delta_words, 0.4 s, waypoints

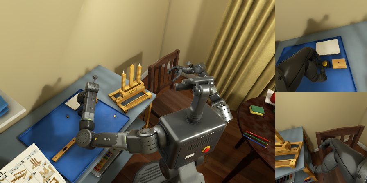R 334 985 1139, -62 76 -21, -33 -1 94, 70, tips 15 4 125, 24 89 126, 6 89 125, -10 40 66, -21 39 60. L -272 1038 891, 20 96 18, 97 -16 -19, 18, tips 16 -23 106, 17 -67 108, 6 -43 74, -10 -40 66, -21 -39 60. Base. Camera 1137, 5 72 70, 100 -7 0

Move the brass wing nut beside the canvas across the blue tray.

R down 1 tipaway 0t500500500i500500500m500500500r500500499l500500500 L left 98 down 33 near 43 tipnear 10 ccw 30 tipleft 5 close 4t501497500i500502500m500500501r500500501l500500499 B500500500
